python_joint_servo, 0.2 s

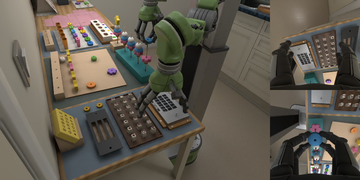R joints -57 -44 87 74 105 165 153, 249 64 213, 0 -1 -100, 99 17 0, 22, tips 19 -18 146, 18 19 146, -18 20 146, -18 -20 146. L joints 40 -33 75 67 125 141 -106, 347 424 148, 0 0 -100, 98 -18 0, 126, tips 18 74 147, 18 -74 147, -18 -74 147, -18 74 147. Torso joints 848. Base. Camera 581 799 576, -27 -72 -64, -94 34 2
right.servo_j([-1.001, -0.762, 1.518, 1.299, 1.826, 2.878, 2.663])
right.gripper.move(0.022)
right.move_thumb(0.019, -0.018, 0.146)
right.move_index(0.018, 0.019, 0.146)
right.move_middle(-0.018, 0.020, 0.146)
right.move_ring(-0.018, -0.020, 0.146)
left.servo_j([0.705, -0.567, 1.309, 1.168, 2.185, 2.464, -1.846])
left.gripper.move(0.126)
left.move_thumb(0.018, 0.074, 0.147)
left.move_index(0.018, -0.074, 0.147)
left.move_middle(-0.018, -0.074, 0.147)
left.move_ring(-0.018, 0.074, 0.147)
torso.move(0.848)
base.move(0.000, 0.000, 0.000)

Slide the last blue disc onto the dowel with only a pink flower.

right.servo_j([-0.996, -0.749, 1.476, 1.332, 1.842, 2.866, 2.671])
right.gripper.move(0.007)
right.move_thumb(0.018, -0.005, 0.141)
right.move_index(0.018, -0.001, 0.138)
right.move_middle(-0.018, -0.001, 0.138)
right.move_ring(-0.018, 0.003, 0.137)
